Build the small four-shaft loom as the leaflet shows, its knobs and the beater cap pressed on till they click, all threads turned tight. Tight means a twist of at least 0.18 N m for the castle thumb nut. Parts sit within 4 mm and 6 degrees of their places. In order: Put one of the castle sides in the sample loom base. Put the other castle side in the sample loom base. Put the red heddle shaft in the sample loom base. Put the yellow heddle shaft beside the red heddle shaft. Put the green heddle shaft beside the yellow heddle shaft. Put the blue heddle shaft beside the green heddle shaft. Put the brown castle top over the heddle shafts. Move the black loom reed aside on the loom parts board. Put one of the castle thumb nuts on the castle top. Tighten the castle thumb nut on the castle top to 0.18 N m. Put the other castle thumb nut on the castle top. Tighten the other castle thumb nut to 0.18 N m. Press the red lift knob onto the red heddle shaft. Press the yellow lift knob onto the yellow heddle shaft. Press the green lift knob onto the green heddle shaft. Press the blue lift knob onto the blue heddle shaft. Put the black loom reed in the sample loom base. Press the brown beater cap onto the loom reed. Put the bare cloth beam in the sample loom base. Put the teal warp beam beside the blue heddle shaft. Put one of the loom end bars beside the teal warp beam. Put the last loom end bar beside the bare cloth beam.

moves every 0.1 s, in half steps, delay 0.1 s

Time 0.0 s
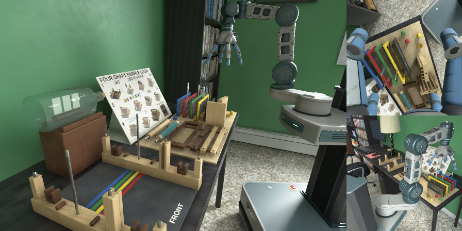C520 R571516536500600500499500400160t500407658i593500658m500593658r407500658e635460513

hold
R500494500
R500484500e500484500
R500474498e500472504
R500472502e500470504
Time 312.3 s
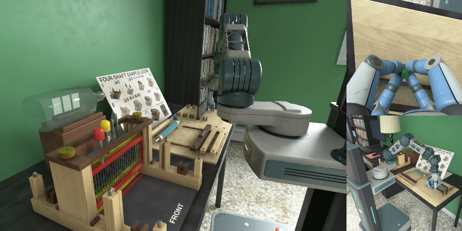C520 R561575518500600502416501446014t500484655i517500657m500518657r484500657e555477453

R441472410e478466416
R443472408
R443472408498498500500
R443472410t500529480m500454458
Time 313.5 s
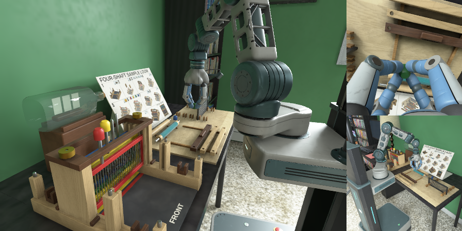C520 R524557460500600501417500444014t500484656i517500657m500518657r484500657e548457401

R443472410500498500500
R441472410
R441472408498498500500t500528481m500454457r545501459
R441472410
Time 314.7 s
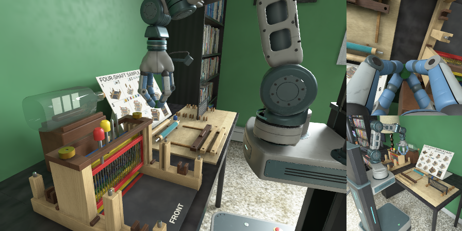C520 R486539402500600501419501442014t500484656i517500657m500517657r484500657e550455374

R441472410
R443472410498498502500
R441474410
R441474412
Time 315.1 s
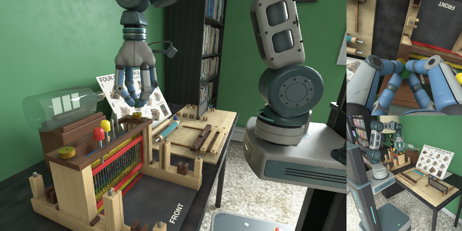C520 R474533383500600501419501441014t500484656i517500657m500517657r484500657e544457370

R451484423t500527482i454501459m500454456r545501459
R463504444498498500500
R478522466
R488530485
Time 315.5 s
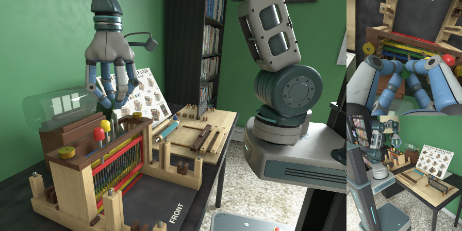C520 R464530366501600501420501440014t500484656i517500657m500517657r484500657e535461366

R497524494
R500512500
hold
hold
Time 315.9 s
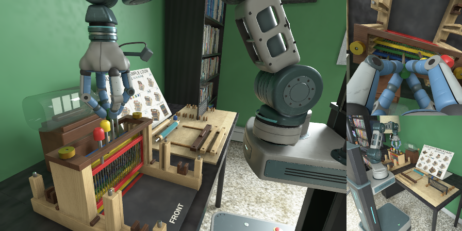C520 R462535364500600500420500440014t500484656i517500657m500517657r484500657e534462366

hold
hold
Ri454501458r545501458
R500504502498500502500
R500510504496500504500
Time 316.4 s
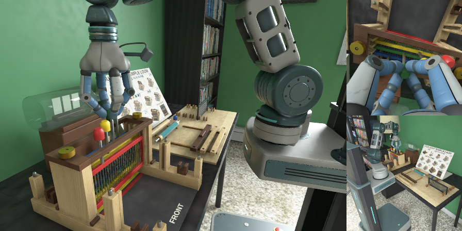C520 R462535364500600500420500440014t500484656i517500657m500517657r484500657e534462366

R502510504496500504500
R502510502
R502512500
R500512500
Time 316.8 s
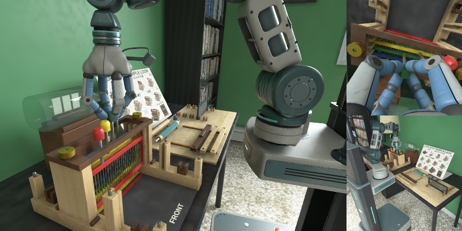C520 R462537365498600498420497440014t500484656i517500657m500517657r484500657e535461366

R500508500
Rt500526483i454501458m500453455r545501458
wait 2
R500508500
R500512500
R500518500
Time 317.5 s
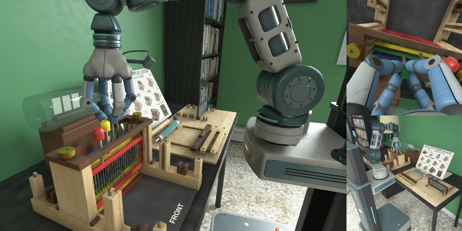C520 R462538365497600498420497440014t500484656i517500657m500517657r484500657e535461366

R500522500
Rt500530478i455500460m500455460r545500460
hold
R500520500
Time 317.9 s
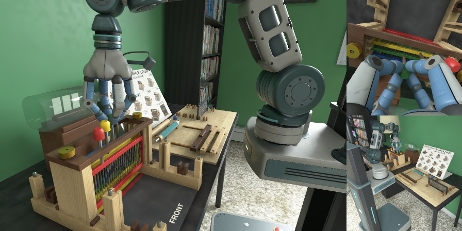C520 R462539365497600498420496440014t500484655i517500657m500517657r484500656e535461366

hold
hold
R500510500
R500502500t500523485i463500472m500463472r537500472
R500500502t500508496i486500493m500486493r514500493
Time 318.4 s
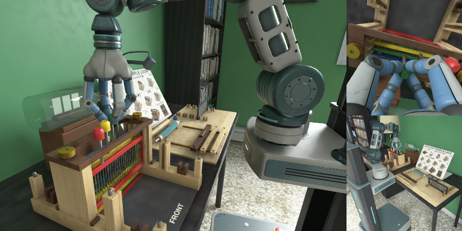C520 R462539365497600498420497440014t500484655i517500657m500517657r484500656e535461366

R500500500500500500500t500499500i501500500m500501500r499500500e502506496
Rt500497500i503500500m500503500r497500500
Rt500496500i505500500m500504500r495500500
Rt500491501i509500500m500508500r491500500
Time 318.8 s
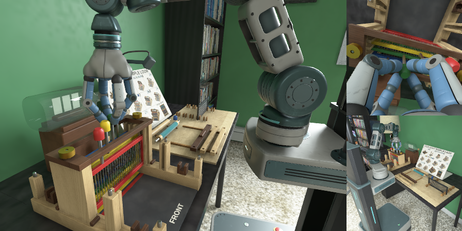C520 R462538365498600498420497440020t500481656i520500657m500521657r481500657e535462366

Rt500491501
Rt500495501i505500500m500505500r495500500
hold
Rt500500501
hold
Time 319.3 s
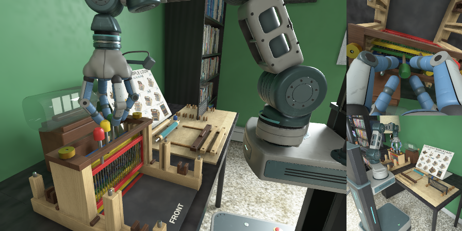C520 R462539365497600498420497440036t500473657i528500657m500528657r473500657e535462366

hold
R500496502
R500482502
R500466504
R504452514
R509448527
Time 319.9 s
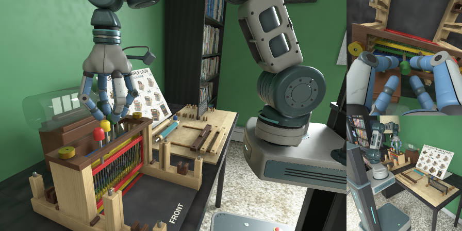C520 R462535365497600498420497440036t500473658i528500657m500528657r473500657e536461366

R516466550500502500500
R523494572
R527518590500502498500
R530534599500504498500t500501500
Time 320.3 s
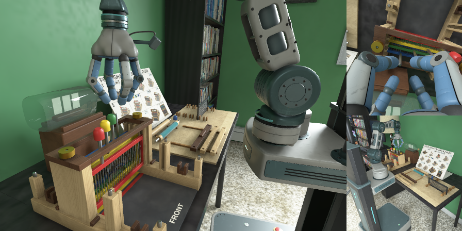C520 R465528375497600498420496441036t500473658i528500657m500528657r473500657e539459370

R530540603502504498500t500501500i499500500m500499500
R532540603502504500500t500500499
R532540605t500499500
R532540605502502500500
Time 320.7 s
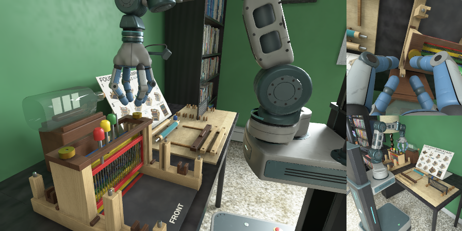C520 R472536396498600498418497443035t500474657i527500657m500527657r473500657e541457377

R530540603502502498500e490508533
R532540603502504498500e488512536
R532542603502504500500
R532542605502504500500t500501500
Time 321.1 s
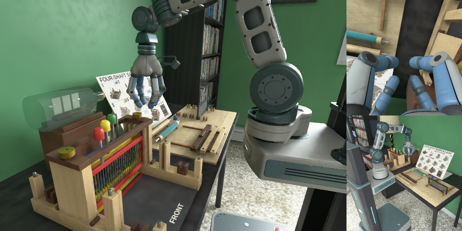C520 R479545418499600498417498444035t500472657i527500657m500527657r473500657e539459384

R530540603t500505498i494500498m500493498r506500498
R530538603502502500500t500501500i500500501m500499500r500500501
R532540603502504500500i501500501r500500501
R532540603m500503501
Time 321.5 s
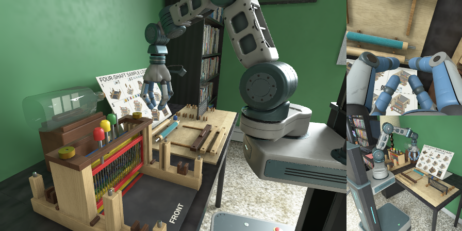C520 R486553441499600499416498446029t500475656i524500656m500524656r475500656e536461396

R530540603502504500500i501500500
R532540603m500501500
R532540603502504500500e488536570
R532540603e491536574
